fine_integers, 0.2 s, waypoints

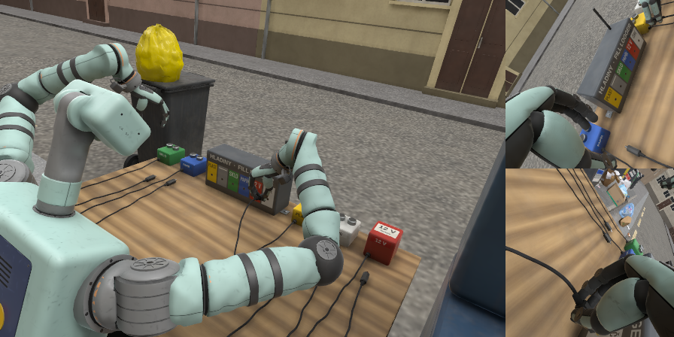R 595 -145 100, 13 0 -99, -7 100 -1, 8, tips 13 29 104, 20 49 105, 4 51 105. L 519 198 229, 3 2 -100, -87 48 -2, 41, tips 13 -13 104, 20 -66 105, 5 -67 105. Base. Camera -136 -577 575, 76 49 -42, 57 -81 10
59462,-14527,9954,-1042,30099,-18,836,1313,2907,10437,1959,4933,10494,412,5074,10535,51882,19787,22949,-15767,26732,-16,4109,1284,-1291,10435,1964,-6601,10525,529,-6718,10497,0,0,0

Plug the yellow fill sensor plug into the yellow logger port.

59227,-9493,9944,-918,30122,80,0,1472,5078,9497,1795,3939,10097,463,3929,9975,53063,19871,20366,-13692,27725,-22,2221,1333,-2145,10283,1964,-6167,10476,528,-6124,10396,-6,6,3
